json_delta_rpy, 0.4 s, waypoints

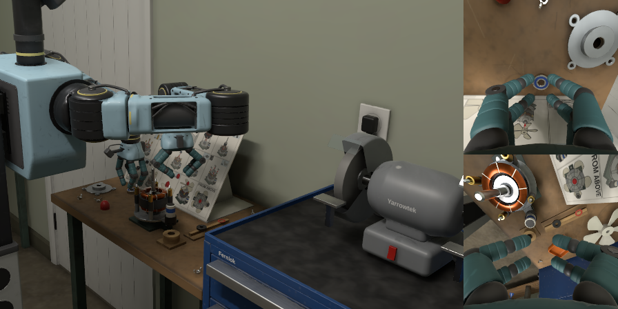R 374 -136 152, -3 -14 -99, 89 -46 4, 26, tips 19 -20 109, 19 22 110, -19 23 110, -19 -22 110. L 424 165 37, 0 0 -100, -1 100 0, 18, tips 19 17 131, 19 -17 131, -19 -17 131, -19 17 131. Base. Camera -509 -1252 705, 66 68 -32, 73 -68 3

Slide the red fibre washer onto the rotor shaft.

{"right": {"position": {"x": 55.2, "y": -38.4, "z": -1.3}, "rotation": {"roll": -1.4, "pitch": 1.7, "yaw": 14.0}, "grip": 0.08, "thumb": {"thumb_x": 0.0, "thumb_y": 4.4, "thumb_z": -2.2}, "index": {"index_x": 0.0, "index_y": -8.2, "index_z": -3.1}, "middle": {"middle_x": 0.0, "middle_y": -8.6, "middle_z": -3.1}, "ring": {"ring_x": 0.0, "ring_y": 8.0, "ring_z": -3.1}}, "left": {"position": {"x": 0.2, "y": -0.6, "z": 0.4}, "rotation": {"roll": 0.0, "pitch": 0.1, "yaw": 0.2}, "grip": 0.17, "thumb": {"thumb_x": 0.0, "thumb_y": 0.1, "thumb_z": -0.6}, "index": {"index_x": 0.0, "index_y": -0.1, "index_z": -0.8}, "middle": {"middle_x": 0.0, "middle_y": 0.8, "middle_z": -0.1}, "ring": {"ring_x": 0.0, "ring_y": 0.0, "ring_z": -0.1}}, "base": {"forward": -0.3, "left": 0.3, "turn_left": 0.0}}
